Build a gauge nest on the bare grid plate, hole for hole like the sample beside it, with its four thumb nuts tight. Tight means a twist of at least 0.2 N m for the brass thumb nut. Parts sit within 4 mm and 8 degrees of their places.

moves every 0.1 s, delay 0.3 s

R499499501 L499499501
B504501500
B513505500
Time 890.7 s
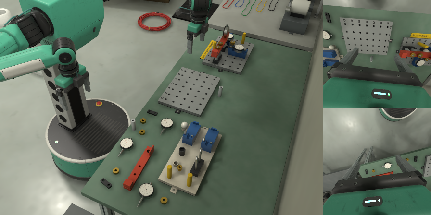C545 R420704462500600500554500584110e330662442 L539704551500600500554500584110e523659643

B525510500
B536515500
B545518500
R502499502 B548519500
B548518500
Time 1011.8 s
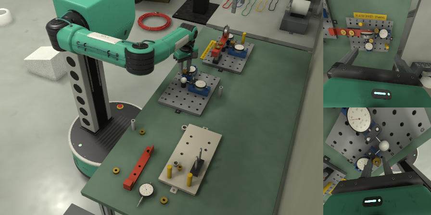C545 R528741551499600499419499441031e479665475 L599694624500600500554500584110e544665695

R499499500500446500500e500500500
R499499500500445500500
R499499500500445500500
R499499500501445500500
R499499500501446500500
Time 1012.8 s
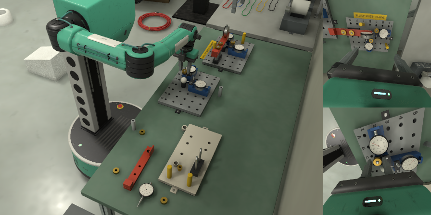C545 R528741551500600499591500459031e479669474 L599694624500600500554500584110e544665695

R498500500501446500500
R498500499501446500500
R499499499500445500500
R499499500500445500500
R499499500500446500500
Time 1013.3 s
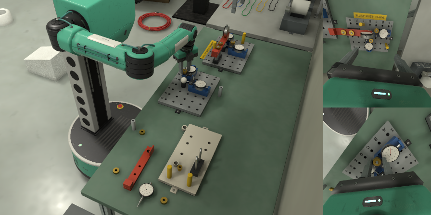C545 R528741551500600500582500558031e479669474 L599694624500600500554500584110e544665695

R499499500500446500500
R498499500500447500500e502499503
R498499500500462500500
R499499499500484500500
hold
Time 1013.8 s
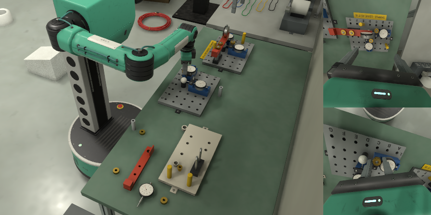C545 R528741551500600500491500600031e479671474 L599694624500600500554500584110e544665695

R499499499500500500482
hold
hold
hold
R498499500500501499500
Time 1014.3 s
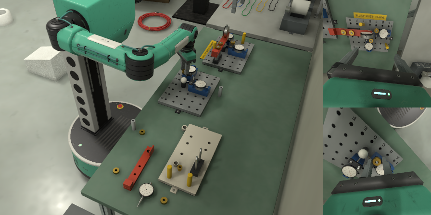C545 R528741551499600500458500591025e479670474 L599694624499600500554500584110e544665695

R498499500500517499500
R498499500500539500500
R498499500500551500500
R498499500500554500500
R498499500499554500500
R499499500499554500500
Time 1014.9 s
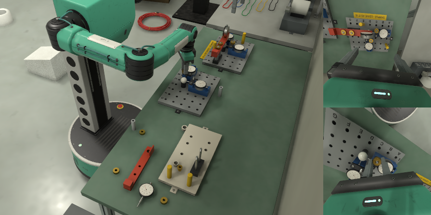C545 R528741551500600500486500599024e479670474 L599694624500600500554500584110e544665695

R499499500500554500500e501497502
R498499500500555500500
R498499500500555500500
R498499500500554500500
R498499500500554500500
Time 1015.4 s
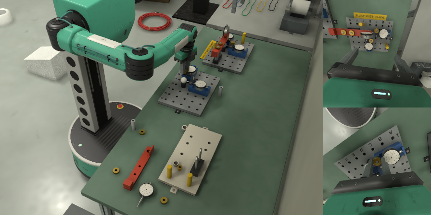C545 R528741551500600500578500563024e479669474 L599694624500600500554500584110e544665695

R498499500500555500500
R498499500500555500500
R498498500500554500500
R498498500499554500500
R498498500499555500500e501495502
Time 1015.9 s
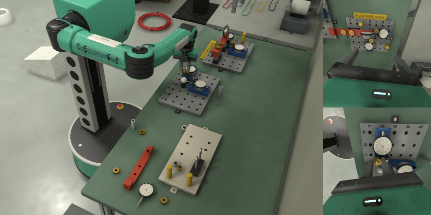C545 R528741551500600500593500464024e479669474 L599694624500600500554500584110e544665695

R498498500500555500500
R498498500500554500500
R498498500500554500500
R498498500499555500500
R498498500499555500500
